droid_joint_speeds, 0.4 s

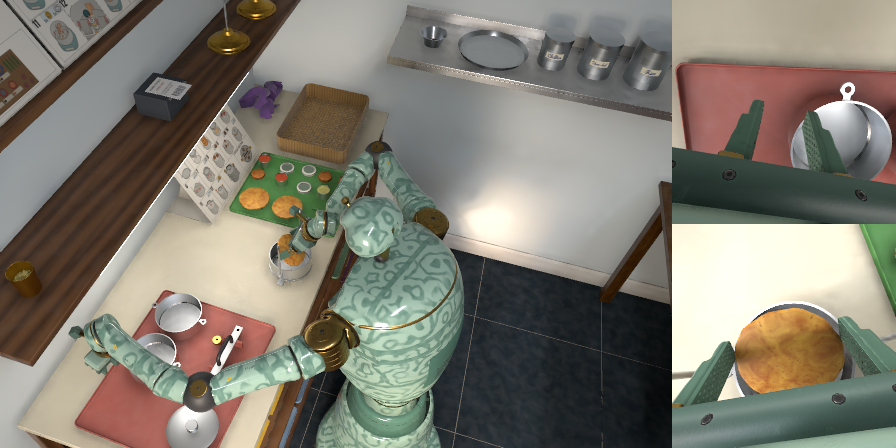R joints 110 32 -110 129 69 -84 117, 496 -68 103, 60 19 -78, 29 -96 -1, 102. L joints 87 63 -63 61 108 -103 -145, 589 566 120, 23 4 -97, 13 -99 -1, 40. Torso joints 240. Base. Camera -304 800 1556, 38 -54 -75, -79 -61 4

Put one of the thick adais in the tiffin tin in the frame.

[-0.08, -0.01, -0.04, 0.01, -0.11, -0.02, 0.05, 0.10, 0.00, 0.00, 0.00, 0.00, 0.00, 0.00, 0.00, 0.64, 0.000, 0.000, 0.000, 0.000]
